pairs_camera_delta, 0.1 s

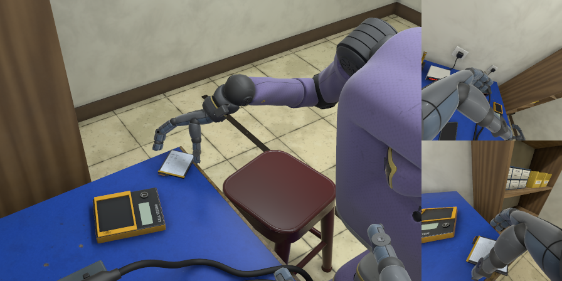R -77 26 1104, -27 95 15, -92 -30 25, 83, tips 17 -10 105, 26 91 107, 7 91 107. L 120 118 463, -33 -49 81, 88 -47 8, 83, tips 17 11 104, 26 -92 107, 7 -92 107. Camera 779, 0 -76 -65

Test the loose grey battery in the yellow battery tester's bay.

R: position x=+0 y=+3 z=+5 grip=-5 thumb thumb_x=+0 thumb_y=+7 thumb_z=+2 index index_x=+0 index_y=-4 index_z=+0 middle middle_x=+0 middle_y=-2 middle_z=+0 | L: position x=+0 y=+0 z=+0 rotation rx=+0.0 ry=+0.0 rz=+0.1
